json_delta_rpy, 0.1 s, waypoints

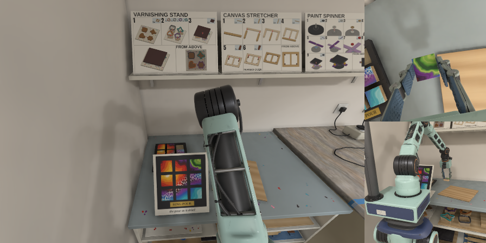R 662 -115 977, 35 -5 -94, -19 -98 -2, 51. Base. Camera 10 126 1585, 85 -8 -52, -9 -100 0

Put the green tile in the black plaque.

{"arm": {"position": {"x": 56.9, "y": 92.0, "z": 3.7}, "rotation": {"roll": 0.0, "pitch": -0.7, "yaw": 0.3}, "grip": 0.30}, "base": {"forward": 0.6, "left": 0.7, "turn_left": 0.0}}
